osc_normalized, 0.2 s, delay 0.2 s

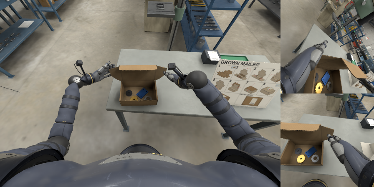R 469 -131 994, -4 50 -87, 93 -29 -21, 30, tips 56 104 75, 27 144 97, 4 153 102, -18 144 98, -40 123 85. L 579 153 990, 5 -98 -18, -94 -11 33, 28, tips 56 -104 74, 26 -140 101, 5 -153 103, -18 -145 97, -39 -121 88. Base. Head 0 59. Camera 118 0 1503, 52 0 -85, 0 -100 0

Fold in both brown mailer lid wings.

[0.112, -0.053, 0.008, 0.201, 0.031, -0.039, 0.39, 0.000, 0.000, 0.000, 0.000, 0.000, 0.000, 0.000, 0.000, 0.000, 0.000, 0.000, 0.000, 0.000, 0.000, 0.000, 0.000, 0.000, 0.000, 0.000, 0.000, 0.000, 0.42, 0.000, 0.000, 0.000, 0.000, 0.000, 0.000, 0.000, 0.000, 0.000, 0.000, 0.000, 0.000, 0.000, 0.000, 0.000, 0.000, 0.000, 0.000, 0.000, 0.000]
